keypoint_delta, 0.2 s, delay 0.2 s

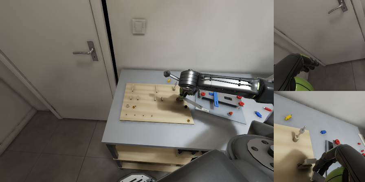R 262 476 419, 1 100 -2, 66 0 76, 15, tips 15 31 125, 24 61 125, 7 61 126, -10 43 56, -22 41 51. L -391 199 141, 0 100 0, 39 0 -92, 96, tips 15 12 123, 21 -106 124, 4 -106 125, -13 -107 122, -28 -104 102. Base. Head -23 46. Camera 575, 0 72 70, 100 0 0

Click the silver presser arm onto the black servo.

R582500495506501512495501481t500520494i499491497m499489495r500500500l501499501 L500500500 B500500500
